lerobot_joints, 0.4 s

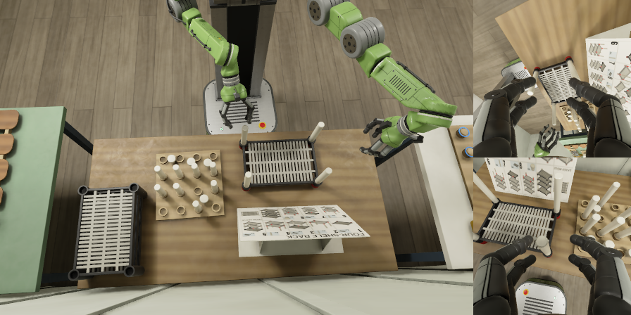R joints -28 -52 52 104 146 77 -92, 425 -69 215, 64 12 -76, 17 -98 0, 57, tips 19 -37 146, 18 36 146, -18 36 146, -18 -36 146. L joints 22 41 45 17 130 151 -105, 598 355 327, -11 -25 -96, 91 -41 0, 52, tips 18 34 147, 18 -34 146, -18 -34 146, -18 34 146. Torso joints 754. Base. Camera 940 -151 1266, -33 5 -94, 10 99 2
{"right_j1.pos": -28.3, "right_j2.pos": -52.3, "right_j3.pos": 52.1, "right_j4.pos": 104.0, "right_j5.pos": 145.5, "right_j6.pos": 77.0, "right_j7.pos": -92.0, "right_grip.pos": 45, "right_thumb_x.pos": 18.8, "right_thumb_y.pos": -37.1, "right_thumb_z.pos": 146.4, "right_index_x.pos": 18.4, "right_index_y.pos": 36.1, "right_index_z.pos": 146.2, "right_middle_x.pos": -18.4, "right_middle_y.pos": 35.8, "right_middle_z.pos": 146.2, "right_ring_x.pos": -18.4, "right_ring_y.pos": -36.2, "right_ring_z.pos": 146.4, "left_j1.pos": 21.9, "left_j2.pos": 40.9, "left_j3.pos": 45.2, "left_j4.pos": 16.8, "left_j5.pos": 129.6, "left_j6.pos": 150.7, "left_j7.pos": -104.5, "left_grip.pos": 41, "left_thumb_x.pos": 18.4, "left_thumb_y.pos": 33.9, "left_thumb_z.pos": 146.8, "left_index_x.pos": 18.4, "left_index_y.pos": -33.6, "left_index_z.pos": 146.5, "left_middle_x.pos": -18.4, "left_middle_y.pos": -33.6, "left_middle_z.pos": 146.5, "left_ring_x.pos": -18.4, "left_ring_y.pos": 33.7, "left_ring_z.pos": 146.5, "t1.pos": 753.7, "forward.pos": 0.0, "left.pos": 0.0, "turn_left.pos": 0.0}

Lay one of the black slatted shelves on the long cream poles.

{"right_j1.pos": -26.1, "right_j2.pos": -53.1, "right_j3.pos": 51.7, "right_j4.pos": 106.2, "right_j5.pos": 146.0, "right_j6.pos": 78.5, "right_j7.pos": -94.0, "right_grip.pos": 46, "right_thumb_x.pos": 18.9, "right_thumb_y.pos": -36.6, "right_thumb_z.pos": 146.4, "right_index_x.pos": 18.4, "right_index_y.pos": 36.5, "right_index_z.pos": 146.2, "right_middle_x.pos": -18.4, "right_middle_y.pos": 37.2, "right_middle_z.pos": 146.2, "right_ring_x.pos": -18.4, "right_ring_y.pos": -36.8, "right_ring_z.pos": 146.4, "left_j1.pos": 21.9, "left_j2.pos": 41.3, "left_j3.pos": 45.9, "left_j4.pos": 16.0, "left_j5.pos": 129.1, "left_j6.pos": 151.3, "left_j7.pos": -105.0, "left_grip.pos": 41, "left_thumb_x.pos": 18.4, "left_thumb_y.pos": 34.1, "left_thumb_z.pos": 146.8, "left_index_x.pos": 18.4, "left_index_y.pos": -34.0, "left_index_z.pos": 146.5, "left_middle_x.pos": -18.4, "left_middle_y.pos": -34.0, "left_middle_z.pos": 146.5, "left_ring_x.pos": -18.4, "left_ring_y.pos": 34.0, "left_ring_z.pos": 146.5, "t1.pos": 748.6, "forward.pos": 0.1, "left.pos": 0.0, "turn_left.pos": 0.0}
